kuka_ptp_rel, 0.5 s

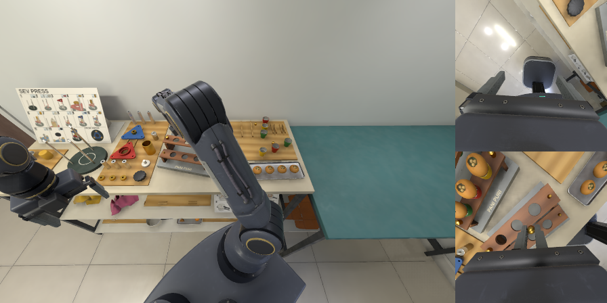R joints -33 43 -46 80 -3 65 88, 537 -257 157, -1 -22 -98, -100 0 1, 15. L joints -22 16 -2 96 -19 76 26, 420 149 250, 0 0 -100, 0 -100 0, 110. Torso joints 538. Base. Head -41 50. Camera 31 -50 688, 48 -42 -77, -66 -75 0

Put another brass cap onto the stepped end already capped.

R: PTP_REL {A1 1.17, A2 13.27, A3 5.41, A4 -21.19, A5 3.24, A6 9.65, A7 2.45}
R: GRIP(0.0)
